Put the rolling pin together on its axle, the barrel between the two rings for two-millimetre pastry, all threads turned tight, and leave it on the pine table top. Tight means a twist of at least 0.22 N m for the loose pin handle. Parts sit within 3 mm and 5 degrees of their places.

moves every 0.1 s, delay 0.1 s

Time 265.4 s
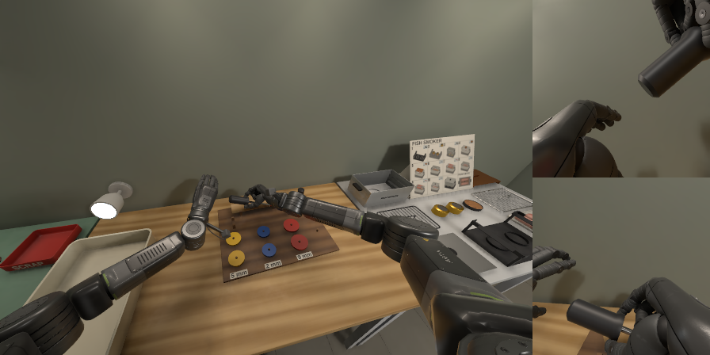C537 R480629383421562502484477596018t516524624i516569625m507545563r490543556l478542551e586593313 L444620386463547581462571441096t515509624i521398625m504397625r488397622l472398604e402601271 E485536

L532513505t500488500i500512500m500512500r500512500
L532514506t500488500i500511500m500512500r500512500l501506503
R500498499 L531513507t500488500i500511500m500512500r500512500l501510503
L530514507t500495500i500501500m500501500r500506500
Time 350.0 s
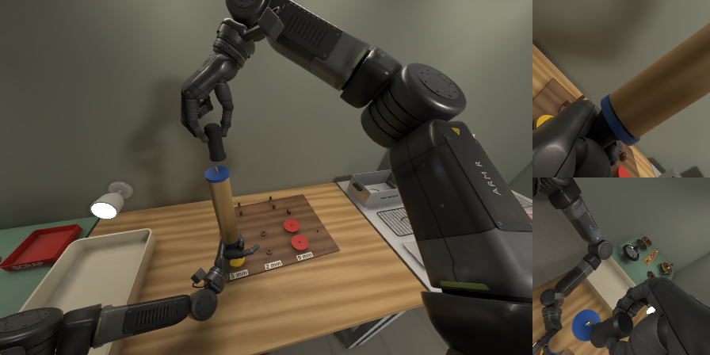C537 R473537338500600501413501451023t515528624i523567626m505565625r490543556l478541551e554520320 L487629342586493551551502414012t507496623i520472577m505467571r491469567l481470565e397602266 E485536

R501499492499500501500
R501499492
R501499493
R500500493499499500500
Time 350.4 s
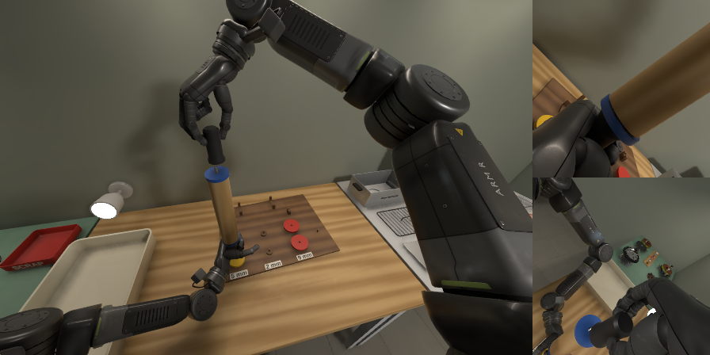C537 R473537335499600500413499451023t515528624i523567626m505565625r490543556l478541551e556520320 L487629342586493551551502414012t507496623i520472577m505467571r491469567l481470565e397602266 E485536

R500499492
R500500492499500500500
R500500493
R501501495
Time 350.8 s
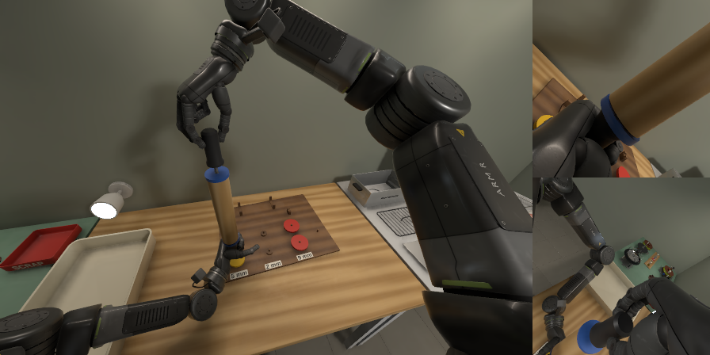C537 R473538333499600499413499450023t515528624i523567626m505565625r490543556l478541551e557520320 L487629342586493551551502414012t507496623i520472577m505467571r491469567l481470565e397602266 E485536

R501502497
R501503498t501525492i498484494m501490496
R500503499
R500504499
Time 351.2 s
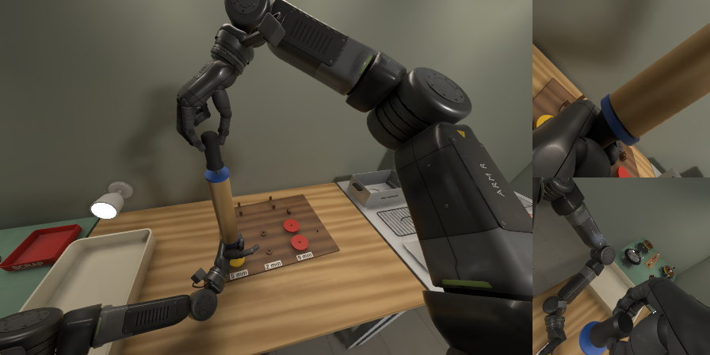C537 R473539332499600499413499450024t514527624i523567625m506565625r490543556l478541551e558521321 L487629342586493551551502414012t507496623i520472577m505467571r491469567l481470565e397602266 E485536

R500504499
R501504498t504526491e503500500
R501504498e503500500
R501504498e502501500
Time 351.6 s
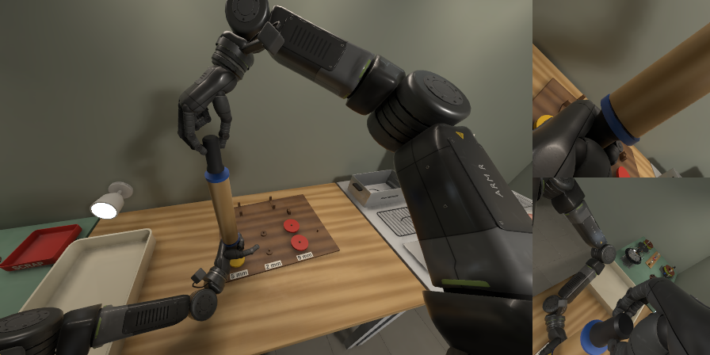C537 R473541332499600499413499450024t513527624i523566625m507565625r490543556l478541551e558522321 L487629342586493551551502414012t507496623i520472577m505467571r491469567l481470565e397602266 E485536

R501504499e501503501
Re501502501
R500500499
Rt505526491i498485495
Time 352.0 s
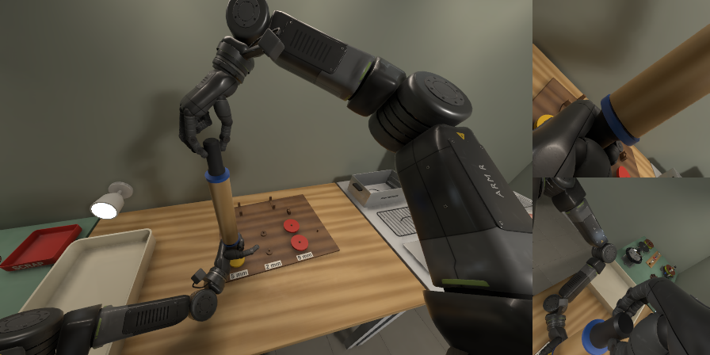C537 R473542332499600499413499450024t513527624i523566625m507565625r490543556l478541551e559522321 L487630342586493551551502414012t507496623i520472577m505467571r491469567l481470565e397602266 E485536

hold
hold
R501500498500508501500
R501500499500518501500
R502500499500533501500e528487489
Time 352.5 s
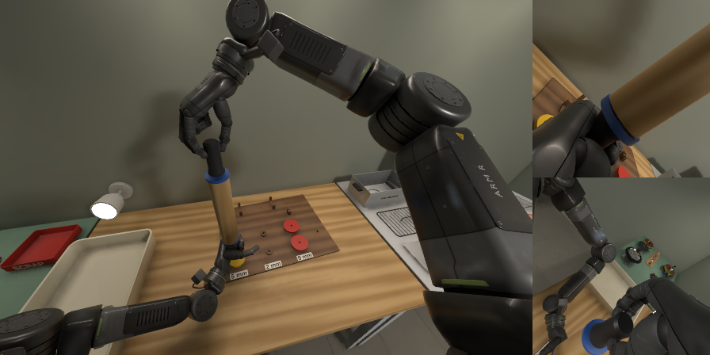C537 R473543332499600499412499453024t513527624i524566625m507565625r490543556l478541551e560522321 L487630342586493551551502414012t507496623i520472577m505467571r491469567l481470565e398602266 E485536

R502499498500545501500
R502499497500552502500
R502499497500553502500t506526491e521462470
R501500498500554502500
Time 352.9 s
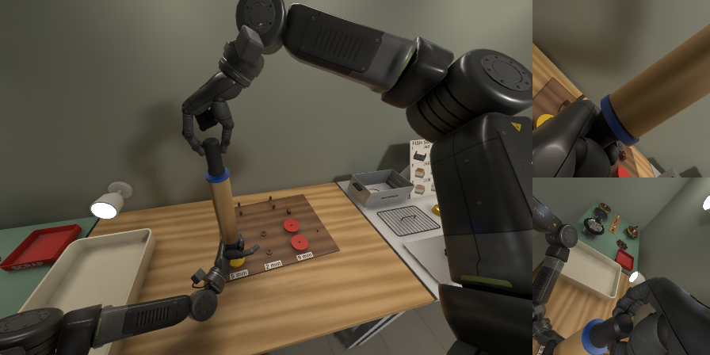C537 R473542332498600500400498505024t513527624i524566625m507565625r490543556l478541551e571514315 L487629342586493551551502414012t507496623i520472577m505467571r491469567l481470565e397602266 E485536

R500500498500555501500
R499501498500554502500e481455459
R499500498500555502500
R500500498501555501500
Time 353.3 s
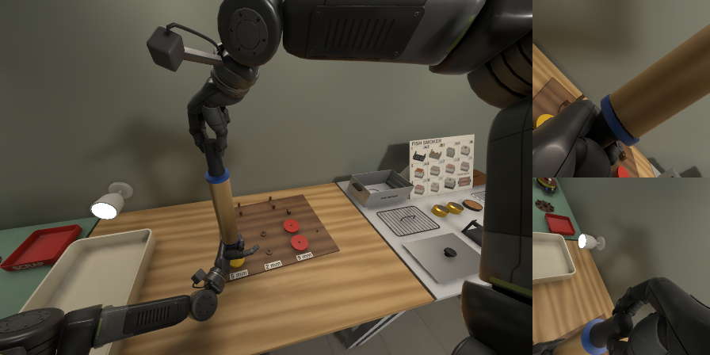C537 R473543332497600502429497570024t515527624i524566625m507565625r490543556l478541551e570497301 L487630342586493551551502414012t507496623i520472577m505467571r491469567l481470565e397602266 E485536

R500500498501555501500e455480480
R500500498500555501500e454496499
R500501498500554502500e452507510
R500501498500555501500
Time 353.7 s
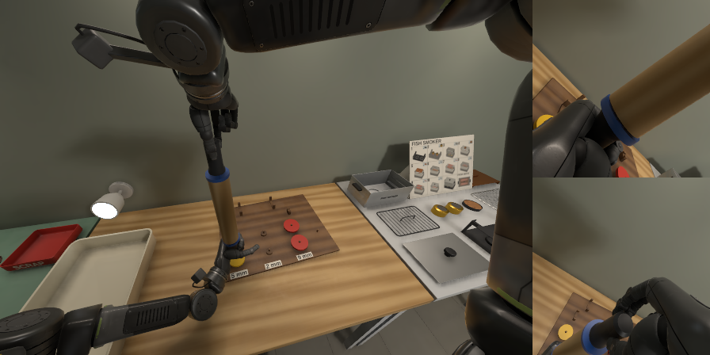C536 R474542333498600504494495600024t515527624i524566625m507565625r490543556l478541551e555488292 L487629342586493551551502414012t507496623i520472577m505467571r491469567l481470565e398602267 E485536

R500501498500554501500e446507498
R499500497500554501500e448518509
R499500496500551501500e455528520
R500501497499534500500e471523517
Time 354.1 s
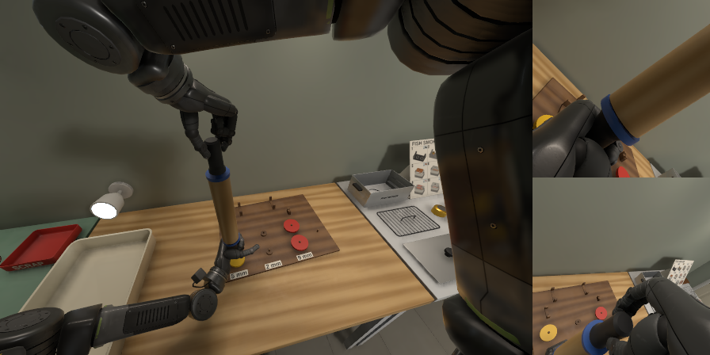C536 R474542332499600506563496578024t515527624i524566625m507565625r490543556l478541551e535491293 L487629342586493551551502414012t507496623i520472577m505467571r491469567l481470565e398602266 E485536

R501501498499515500500
hold
hold
hold
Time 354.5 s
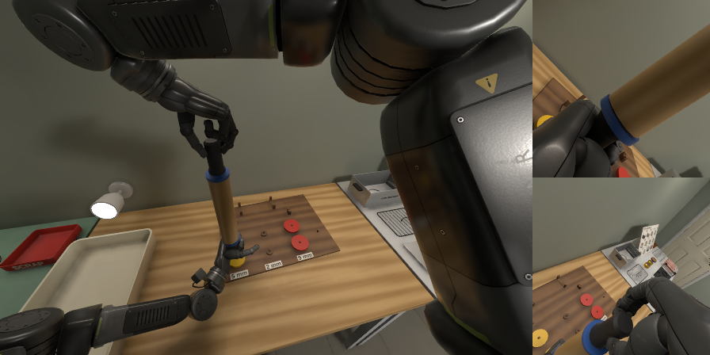C537 R473543332501600506583496556024t515527624i524566625m507565625r490543556l478541551e529497296 L487630342586493551551502414012t507496623i520472577m505467571r491469567l481470565e398602266 E485536

R501501499t503513497i499492498m499495499
R501501500500495499500t500501500i500499500m500499500
R501501500500477499500t500499500i500501500m500501500
R502500499499458499500t500499500i500502500m501502500e536486498
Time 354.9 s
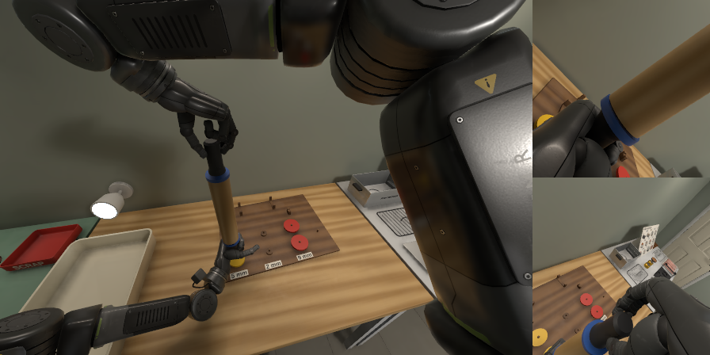C536 R473543332501600506582496557025t515527624i524567625m506566625r490543556l478541551e529497297 L487630342586493551551502414012t507496623i520472577m505467571r491469567l481470565e398602266 E485536

R503500498499447499500t499499500i500502500m500503500
R504499498500445499500t499498500i500503500m500503500
R502499499500444500500t500492500i500508500m500508500r500498503l500500502
R501499501500444500500t500492500i500506500r500497504l500499503
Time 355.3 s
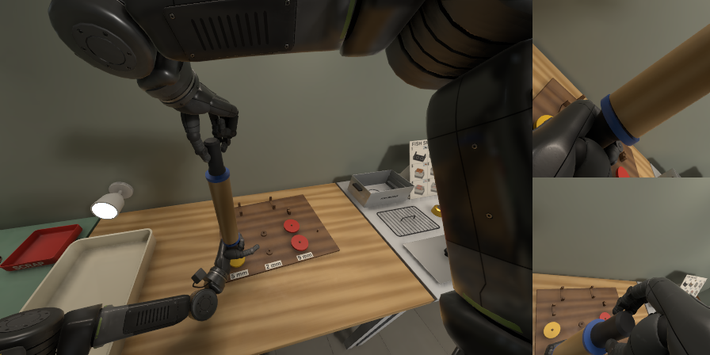C536 R473543332499600505533495594030t515524624i524570625m507569625r490543556l478541551e545494299 L487629342586493551551502414012t507496623i520472577m505467571r491469567l481470565e398602266 E485536

R500499501500444499500t500495500r500499505l501498506
R501498500500445499500t500499500r500499503e545530523
R501498499500445499500r500500502l500500503
R501498499500445499500r500500502l500500502
